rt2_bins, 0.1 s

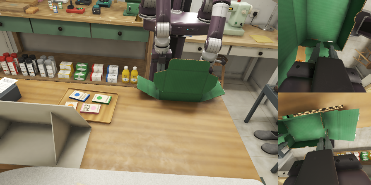R 493 -117 936, 1 9 -100, 1 -100 -9, 8. L 498 94 891, -7 -1 -100, -100 -1 7, 32. Base. Camera 1343 -243 1473, -78 2 -62, -3 100 7

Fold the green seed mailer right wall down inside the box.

0 128 109 128 136 128 128 255 128 128 128 128 128 128 161 128 128 128
